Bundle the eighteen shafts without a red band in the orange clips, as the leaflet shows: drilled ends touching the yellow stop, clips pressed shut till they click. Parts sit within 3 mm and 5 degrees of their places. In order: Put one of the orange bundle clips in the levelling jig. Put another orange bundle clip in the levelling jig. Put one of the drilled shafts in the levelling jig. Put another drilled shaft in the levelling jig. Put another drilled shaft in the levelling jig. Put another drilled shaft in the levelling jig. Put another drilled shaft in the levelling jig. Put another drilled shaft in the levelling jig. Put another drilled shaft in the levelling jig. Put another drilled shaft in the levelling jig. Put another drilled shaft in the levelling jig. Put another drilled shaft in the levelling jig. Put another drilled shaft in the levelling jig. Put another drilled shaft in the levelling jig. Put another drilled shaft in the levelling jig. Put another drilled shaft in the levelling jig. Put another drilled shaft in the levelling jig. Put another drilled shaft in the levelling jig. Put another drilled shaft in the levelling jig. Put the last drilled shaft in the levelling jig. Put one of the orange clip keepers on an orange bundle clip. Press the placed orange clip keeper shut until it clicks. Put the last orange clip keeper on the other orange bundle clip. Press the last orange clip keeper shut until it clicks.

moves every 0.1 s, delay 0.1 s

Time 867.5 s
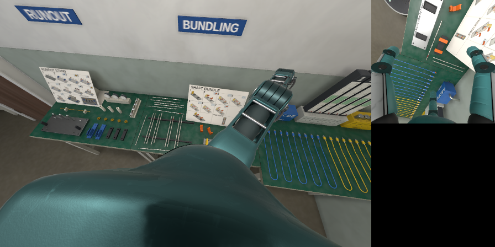C561 R600649339500600500527500596148t500416653i573542653m427542653e562571310

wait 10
Rt500506500i495497500m505497500
R499501501t500512500i490494500m510494500
Rt500511500i490494500m510494500
Rt500509500i491495500m509495500
Rt500506500i491495500m509495500
Rt500505500i491495500m509495500
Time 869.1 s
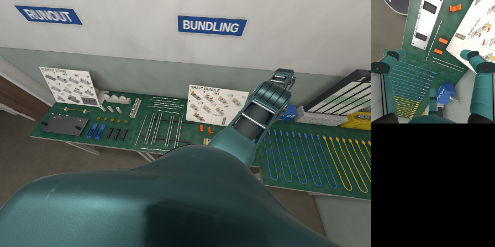C561 R599649339500600500527500596121t500431653i559534653m441534653e562571310

Rt500505500i491495500m509495500
Rt500507500i491495500m509495500
Rt500508500i491495500m509495500
Rt500508500i490494500m510494500
Rt500508500i490494500m510494500
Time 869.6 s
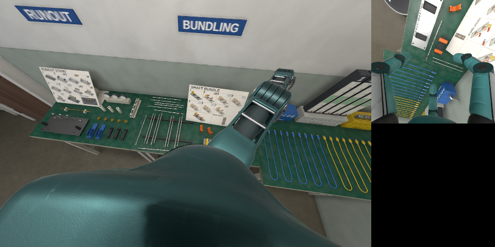C561 R599649339500600500527500596093t500441653i546526653m454526653e562571310

R500501500t500508499i490494495m510494495
R499505504502502499500t500508500i490494490m510494490
R497514510504505498500t500508500i490494486m510494486
R494523517507509497500t500512495i490494488m510494488
R491532522509513496500t500512491i490494493m510494493
